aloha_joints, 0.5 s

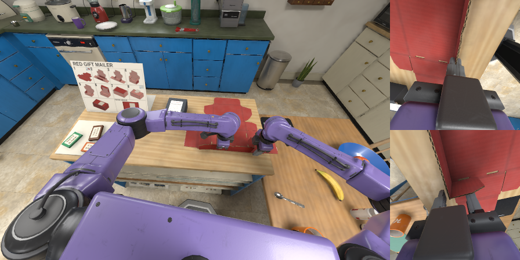R joints 65 61 100 112 -80 -96 -13, 466 -243 44, 7 0 -100, 99 7 7, 48. L joints 76 10 89 91 -76 -104 29, 442 -58 59, 8 1 -100, -99 -8 -8, 3. Torso joints 831. Base. Head 10 56. Camera 119 12 655, 55 10 -83, 17 -98 0
[1.322, 0.174, 1.548, 1.594, -1.322, -1.821, 0.514, 0.03, 1.130, 1.063, 1.740, 1.962, -1.398, -1.679, -0.228, 0.51, 0.831, 0.000, 0.000, 0.000, 0.175, 0.976]

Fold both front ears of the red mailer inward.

[1.316, 0.174, 1.548, 1.590, -1.326, -1.817, 0.500, 0.00, 1.134, 0.961, 1.720, 1.998, -1.415, -1.730, -0.072, 0.00, 0.830, 0.000, 0.000, 0.000, 0.175, 0.976]
